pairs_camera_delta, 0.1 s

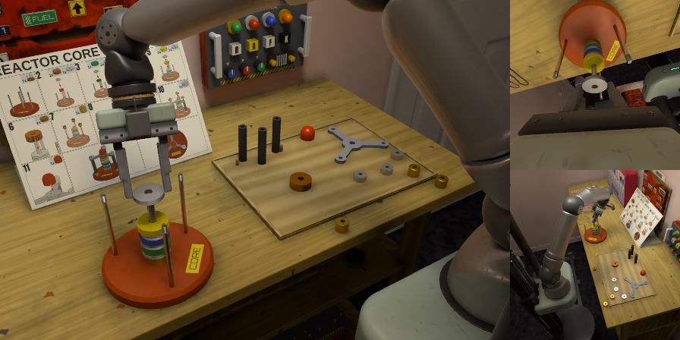R -162 25 743, 13 98 14, 96 -16 24, 46. Base. Camera 1479, 1 -82 -58

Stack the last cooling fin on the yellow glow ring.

position x=+0 y=+4 z=+3 rotation rx=+0.1 ry=+0.0 rz=+0.0 grip=-13 | base forward=+0 left=+0 turn_left=+0.0
